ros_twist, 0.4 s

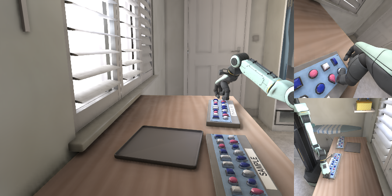R 509 -466 30, 0 1 -100, 49 -87 -1, 19, tips 22 30 124, 23 85 130, 8 52 89, -13 49 80. Base. Camera 534 831 333, 31 -93 -22, -95 -31 -3

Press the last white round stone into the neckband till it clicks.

twist: {linear: {x: -0.018, y: 0.000, z: 0.124}, angular: {x: 0.00, y: 0.00, z: 0.00}}
gripper: {position: 0.004}
thumb: {thumb_x: 0.001, thumb_y: 0.022, thumb_z: -0.009}
index: {index_x: 0.003, index_y: -0.017, index_z: -0.007}
middle: {middle_x: 0.000, middle_y: 0.000, middle_z: -0.005}
ring: {ring_x: 0.000, ring_y: 0.001, ring_z: -0.004}
cmd_vel: {linear: {x: 0.000, y: 0.000}, angular: {z: 0.000}}
